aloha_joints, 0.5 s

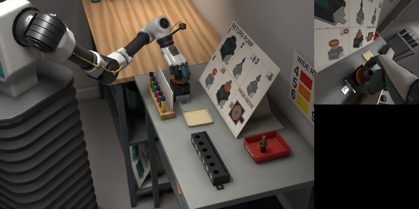R joints 37 -1 62 -38 -110 101, 513 -324 95, 0 0 -100, -34 -94 0, 52, tips 14 13 124, 24 80 125, 6 79 125, -10 43 56, -22 42 51. Torso joints 438. Base. Camera -807 -1240 1098, 64 51 -58, 59 -81 -6
[0.650, -0.024, 1.087, -0.663, -1.915, 1.766, 0.54, 0.014, 0.013, 0.124, 0.024, 0.080, 0.125, 0.006, 0.079, 0.125, -0.010, 0.043, 0.056, -0.022, 0.042, 0.051, 0.438, 0.000, 0.000, 0.000]

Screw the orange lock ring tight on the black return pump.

[0.464, -0.016, 1.401, -0.643, -1.670, 1.215, 0.65, 0.015, 0.008, 0.124, 0.024, 0.085, 0.125, 0.006, 0.085, 0.125, -0.010, 0.042, 0.058, -0.022, 0.041, 0.052, 0.438, 0.000, 0.000, 0.000]
